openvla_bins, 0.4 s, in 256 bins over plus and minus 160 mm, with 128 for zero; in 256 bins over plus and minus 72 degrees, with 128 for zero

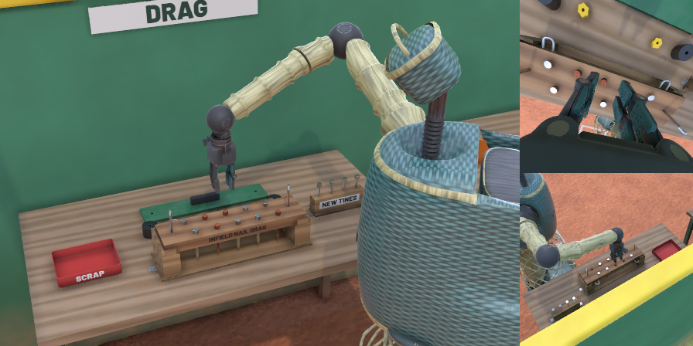R -119 33 2148, 1 86 52, 91 -21 34, 36. Camera 2116, 0 -86 -51

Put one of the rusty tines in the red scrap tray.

133 163 136 128 112 119 82
